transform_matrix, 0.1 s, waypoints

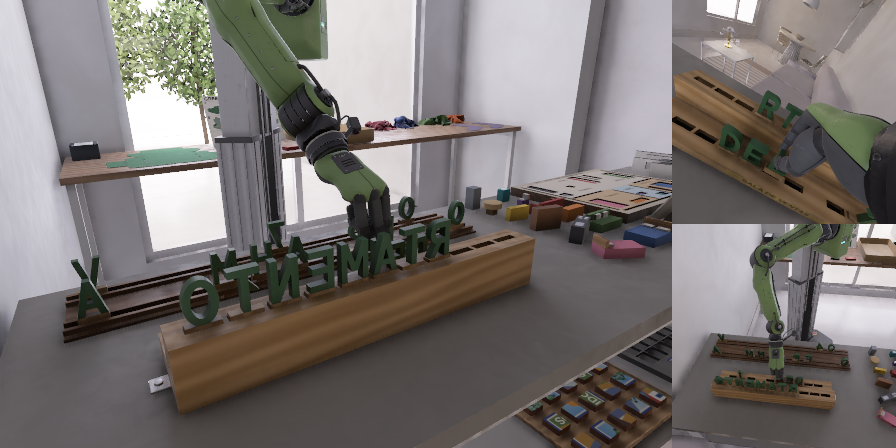R 329 -654 96, 15 2 -99, 66 -74 9, 1, tips 15 36 124, 15 60 125, 6 44 72, -10 40 64. Base. Camera 385 -1235 321, -18 93 -32, 98 18 -3
matrix: 0.733 0.662 0.155 0.329 0.668 -0.744 0.017 -0.654 0.126 0.091 -0.988 0.096; gripper: 0.001; thumb: 0.015 0.036 0.124; index: 0.015 0.060 0.125; middle: 0.006 0.044 0.072; ring: -0.010 0.040 0.064
base: 0.000 0.000 0.000

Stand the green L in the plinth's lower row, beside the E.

matrix: 0.738 0.656 0.154 0.329 0.664 -0.748 0.004 -0.654 0.118 0.100 -0.988 0.082; gripper: 0.000; thumb: 0.015 0.038 0.124; index: 0.015 0.058 0.125
